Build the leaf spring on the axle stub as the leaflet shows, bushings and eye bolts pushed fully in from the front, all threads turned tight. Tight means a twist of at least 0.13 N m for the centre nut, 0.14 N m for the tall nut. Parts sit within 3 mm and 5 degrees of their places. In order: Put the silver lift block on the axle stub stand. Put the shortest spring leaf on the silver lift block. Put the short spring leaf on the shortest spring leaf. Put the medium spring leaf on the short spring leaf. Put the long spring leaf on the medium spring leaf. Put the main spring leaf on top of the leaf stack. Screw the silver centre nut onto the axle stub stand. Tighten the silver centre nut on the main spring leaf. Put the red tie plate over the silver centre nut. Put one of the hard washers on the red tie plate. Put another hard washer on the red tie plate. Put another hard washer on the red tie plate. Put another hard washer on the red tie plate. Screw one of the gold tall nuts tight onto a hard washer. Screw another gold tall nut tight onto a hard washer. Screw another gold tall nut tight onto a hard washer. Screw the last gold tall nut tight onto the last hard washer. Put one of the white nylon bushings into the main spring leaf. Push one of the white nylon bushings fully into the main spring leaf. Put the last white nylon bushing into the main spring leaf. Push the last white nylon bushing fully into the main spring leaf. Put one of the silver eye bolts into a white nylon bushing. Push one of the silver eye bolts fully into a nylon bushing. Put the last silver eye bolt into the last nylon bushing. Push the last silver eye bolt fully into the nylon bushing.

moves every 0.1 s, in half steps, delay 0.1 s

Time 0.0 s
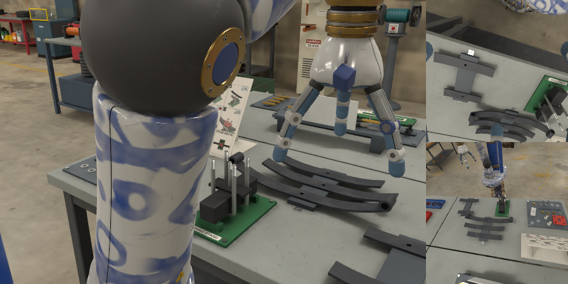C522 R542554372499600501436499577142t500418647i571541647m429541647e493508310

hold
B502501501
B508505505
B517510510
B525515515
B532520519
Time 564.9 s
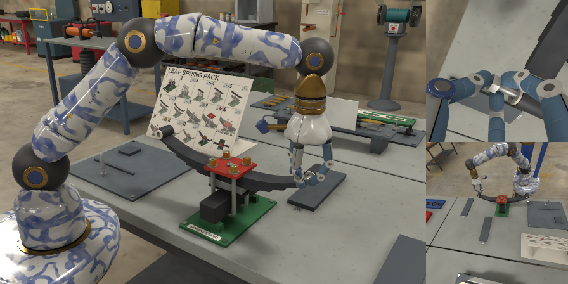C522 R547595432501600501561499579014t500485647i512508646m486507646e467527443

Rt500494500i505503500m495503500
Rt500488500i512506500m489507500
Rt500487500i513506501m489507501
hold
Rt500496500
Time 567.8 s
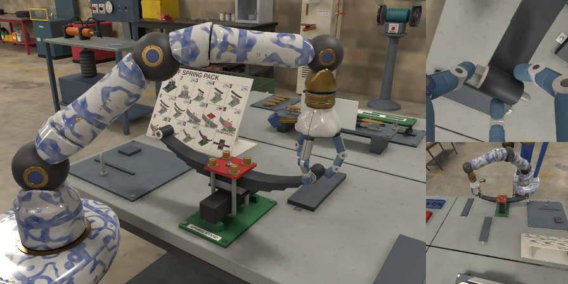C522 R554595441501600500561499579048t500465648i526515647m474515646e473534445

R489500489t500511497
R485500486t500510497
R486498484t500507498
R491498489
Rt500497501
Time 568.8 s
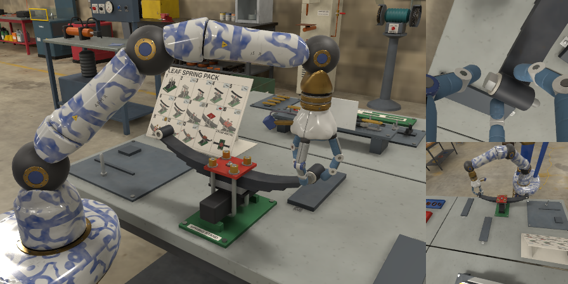C522 R551595438501600501561499579043t500471646i526515647m474515646e470531444

R496444504
R491446509t500502500i497499500m502499500
R468464533t500502499i496498499m503498499
R446484559t500510497i487493495m513493495
R428496577500502500500t500501500i499500500m501500500e428448539
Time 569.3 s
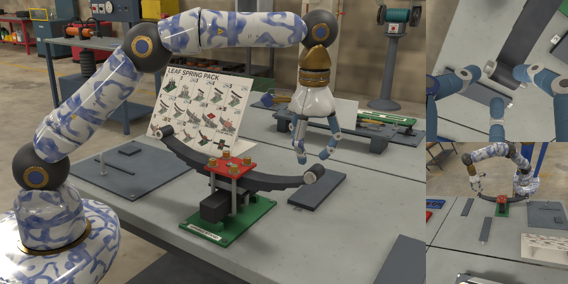C522 R548583440501600501561499579040t500472646i524514646m475514646e467528445

R425500581t500507498i491495497m509495497e426452537
R425500583t500497502i504503503m496502503
R425500581
R423500581
R423500583
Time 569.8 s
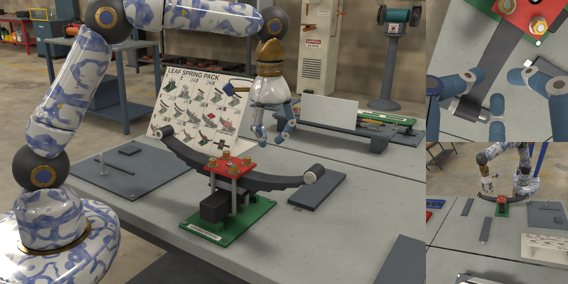C522 R529584461502600501561499579031t500475646i520512646m480512646e448516453

R425500583
R425502583500500502500i501500500
R425502581
R423502583
R423502583
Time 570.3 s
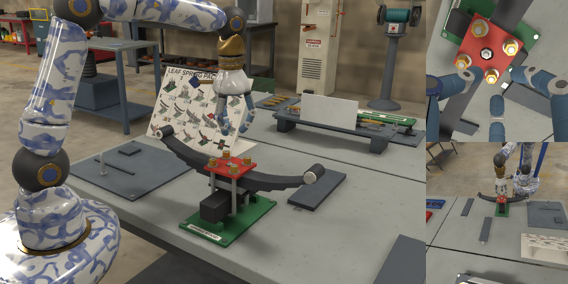C522 R509584483501600500561499579035t500474647i522513647m478513647e434510454

R425502583
R424502579
R420502576
R414502572
R411502567
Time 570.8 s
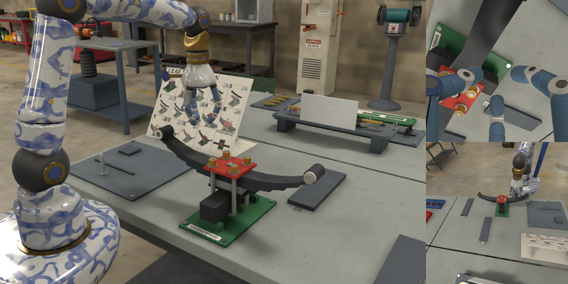C522 R488585504501600500561499579036t500474647i522513647m478513647e426508454

R407502563
R406502559
R402502552500502502500
R399504546
R395504540
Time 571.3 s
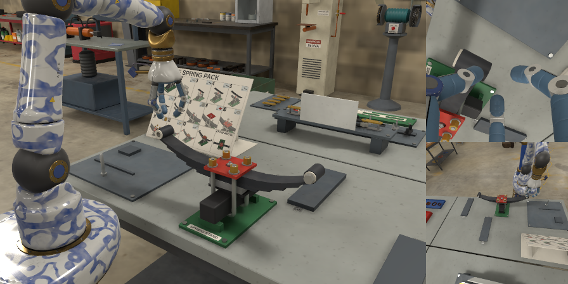C522 R463586520501600500562500579036t500474647i522513647m478513647e419507454

R392504533
R392502529
R393504527
R393512525
R395522523
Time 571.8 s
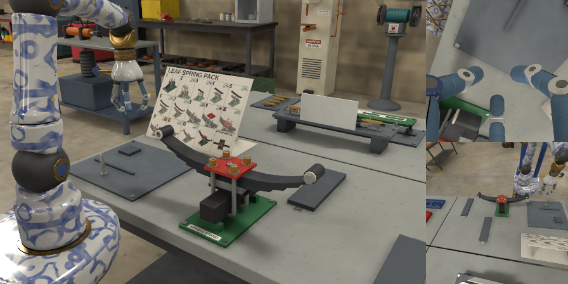C522 R435587528501600499562500578036t500474647i522513647m478513647e414506453

R403540522
R416562520
R438582514
R461592508
R481584504
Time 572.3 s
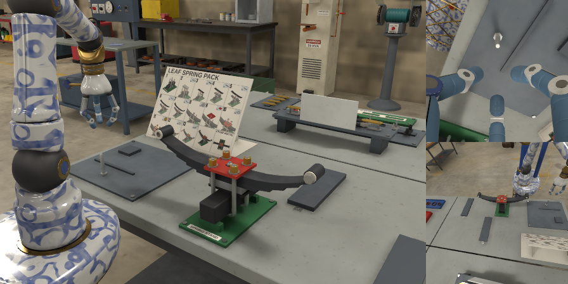C522 R412600533501600499562500579036t500474647i522513647m478513647e411507459

R494564501
R498536498
hold
hold
R502498500
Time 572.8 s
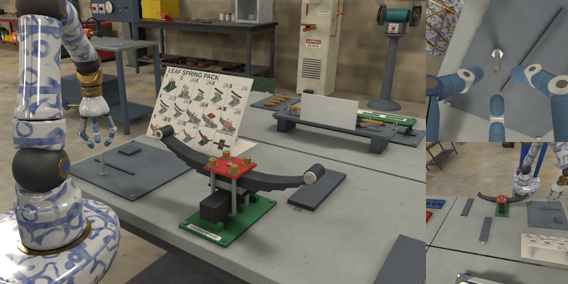C522 R409614534500600500562500579036t500474647i522513647m478513647e412509465

hold
hold
R502518500
R504536500
R504538500
R504530500
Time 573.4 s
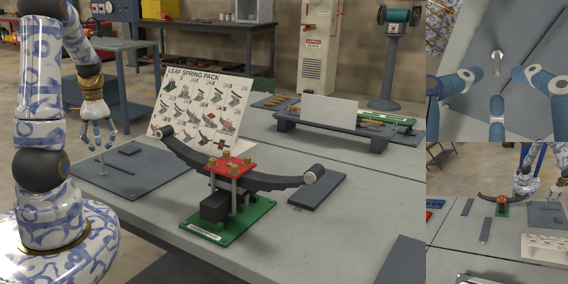C522 R410617534500600500562500579036t500474647i522513647m478513647e412510467

R502528500
R500526500
R498516500
hold
hold
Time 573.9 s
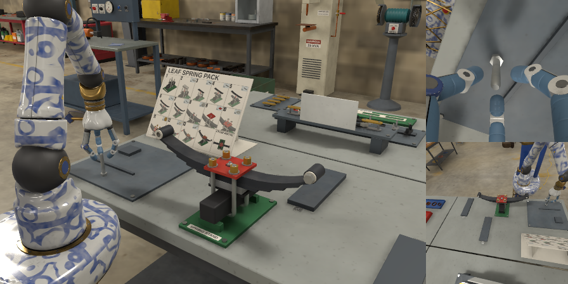C522 R410624534500600500562500579036t500474647i523513647m478513647e413512471

Rt500503500i497498500m503498500
Rt500505500i495497500m505497500
Rt500505500
Rt500505500i495497500m505497500
Rt500505500i495497500m505497500
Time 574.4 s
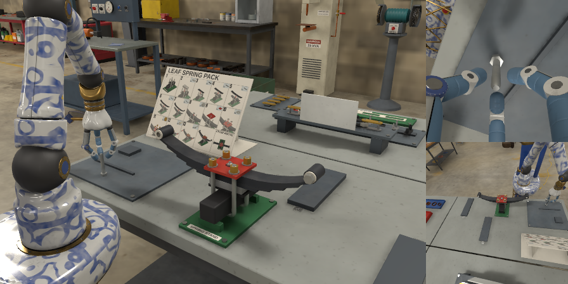C522 R410624534500600500562500579026t500479647i518511647m482510647e413512471

Rt500505500i495497500m505497500
Rt500505500i495497500m505497500
Rt500505500i495497500m505497500
Rt500505500i495497500m505497500
Rt500505500i494497499m506497499
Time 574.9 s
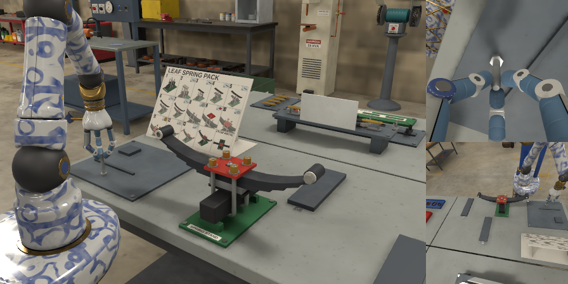C522 R410624534500600500562500579010t500486647i511507647m489507647e413512471

Rt500500499i496498499m501499499
Rt500504498i495497497m506496497
Rt500507496i491495494m510494494
Rt500506497i494496496m508495495
hold
Rm507496496
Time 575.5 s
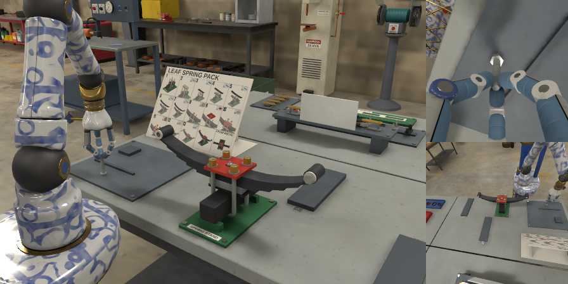C522 R410624534500600500562500579007t500488647i509505647m490506647e413512471

Ri494497497
hold
hold
R502486500498500502500
R506472501494500503500
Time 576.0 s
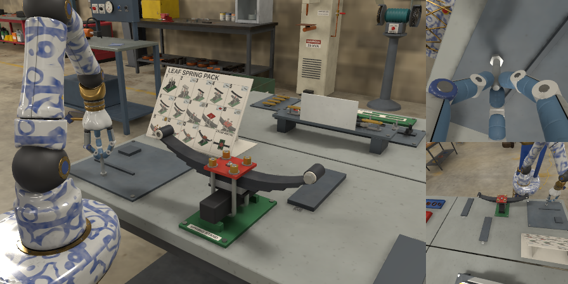C522 R410624534500600500562500579007t500487647i509505647m490506647e413512471

R520466502487500511500
R538472504480500516500
R561484508476500520500i493496496m507495496
R581498510472500521500t500507497i492496496m508494495
R594506510471500523500i491496495m509493495
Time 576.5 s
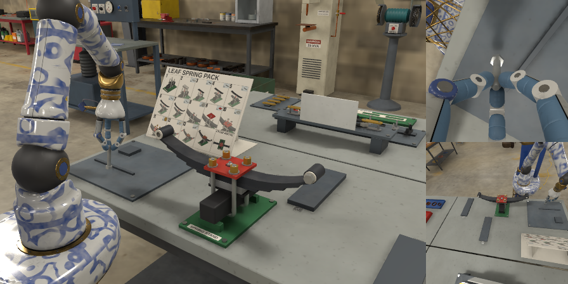C522 R419617535488598484561520577007t500487647i509505647m490506647e418514475

R596508510471500523500
R594508510471502523500
R592510509470500523500i492495496
R588512509470500523500
R578514508472500521500
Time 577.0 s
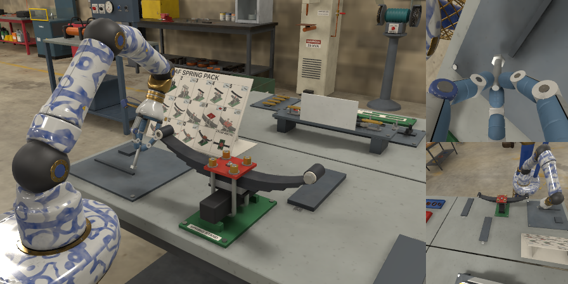C522 R443619537468585459553552567007t500487647i509505647m490505647e435531492

R554524503478500516500
R526532501485500511500
R508532499491500505500
R502528500
R500526500
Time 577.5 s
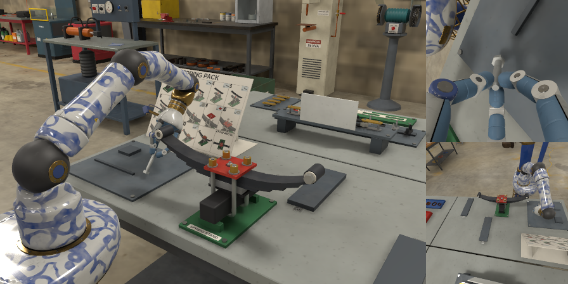C522 R453625538458574448546567558007t500487647i509505647m490505647e446550502

R498524500
R498524500
R500526500
R500526500
R500526500
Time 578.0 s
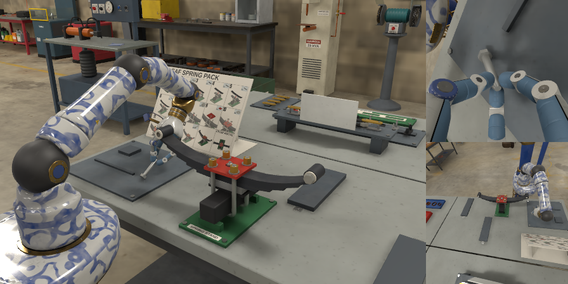C522 R453632538458574447546567558007t500488646i509506647m489506648e447554504

R500526498
R500524498t500504499i493495496m508495496
R500514500t500501500i498499499m504498499
Rt500499500i500501500m501501500
R500500500t500494501i507504501m494505501
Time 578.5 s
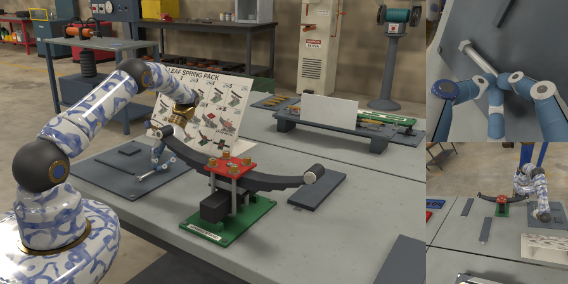C522 R453637538458574447546567558002t500491646i507504646m492504647e448557505

Rt500489501i511506501m490507500
Rt500486501i513507500m488507499
Rt500490500i509505500
Rt500495500
Rm498501500
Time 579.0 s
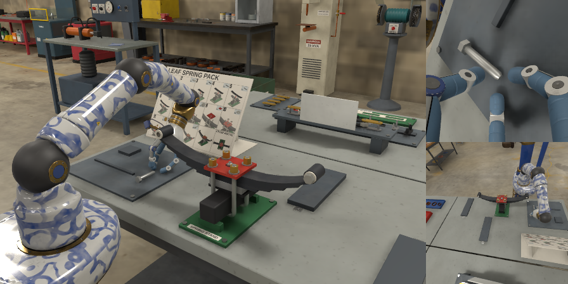C522 R453637538459574448546567558032t500475647i520512647m479512647e448557505

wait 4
R500498500
R500496500
R500490500507500495500
R498484498515500487500
R496478496524500480500
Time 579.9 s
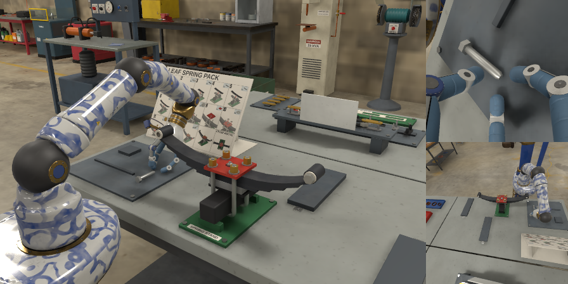C522 R453636538460576449547565559034t500475647i521512647m478512647e447555504

R495476493529500477500
R493476491531500475500
R489478487531500475500
R486482482531500475500
R484486480530500477500
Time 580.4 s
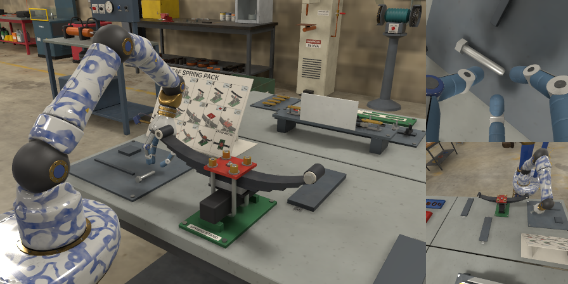C522 R452632537477593470558538572034t500475647i521512647m478512647e439532492

R484488478530500477500
R484490478529498477500
R486492482524500480500
R489494487518500486500
R495496493509500493500
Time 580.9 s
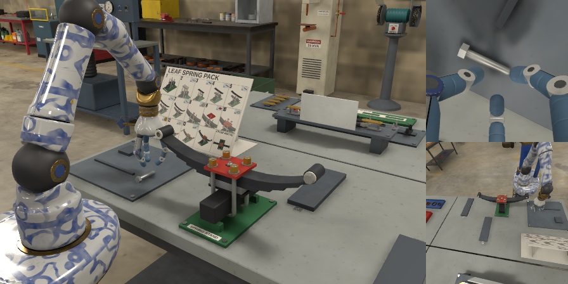C522 R448629532497600496562506578034t500475647i521512647m478512647e427516476

hold
R500500500500500500500
hold
R498500498t500501500i498499500m501499500
R487508485500496500500i499500500
